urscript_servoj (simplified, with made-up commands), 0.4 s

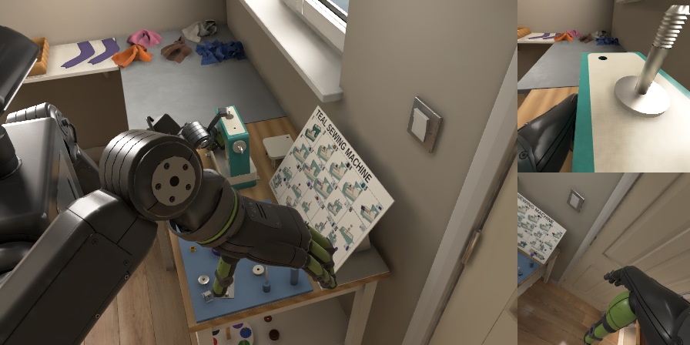R joints 8 118 32 111 -67 82 -146, 360 -335 511, 0 0 -100, 100 0 0, 96, tips 15 -12 123, 21 106 124, 4 106 125, -13 107 122, -28 104 102. L joints 10 19 16 95 -16 -73 97, 499 517 60, 61 5 -79, 14 -99 5, 5, tips 18 -32 107, 18 -60 108, 7 -45 66, -10 -42 59, -21 -41 53. Torso joints 423. Base. Camera 261 -632 930, 22 73 -64, 96 -30 -1
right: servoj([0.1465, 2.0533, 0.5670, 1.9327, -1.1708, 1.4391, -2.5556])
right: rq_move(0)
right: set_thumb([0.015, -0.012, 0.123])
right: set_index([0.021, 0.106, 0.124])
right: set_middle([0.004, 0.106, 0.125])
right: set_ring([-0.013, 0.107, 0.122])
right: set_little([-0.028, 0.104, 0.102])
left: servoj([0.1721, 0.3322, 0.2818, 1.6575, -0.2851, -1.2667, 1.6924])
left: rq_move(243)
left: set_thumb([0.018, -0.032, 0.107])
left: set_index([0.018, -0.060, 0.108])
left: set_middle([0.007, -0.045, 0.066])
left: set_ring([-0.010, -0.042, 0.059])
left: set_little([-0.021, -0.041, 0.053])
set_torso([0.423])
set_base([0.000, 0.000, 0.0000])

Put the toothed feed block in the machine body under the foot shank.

right: servoj([0.1456, 2.0547, 0.5674, 1.9327, -1.1703, 1.4384, -2.5550])
left: servoj([0.1765, 0.3371, 0.2837, 1.6415, -0.2805, -1.2624, 1.6870])
left: rq_move(253)
left: set_thumb([0.017, -0.034, 0.105])
left: set_index([0.019, -0.056, 0.106])
left: set_ring([-0.010, -0.042, 0.060])
set_base([0.000, 0.000, -0.0001])
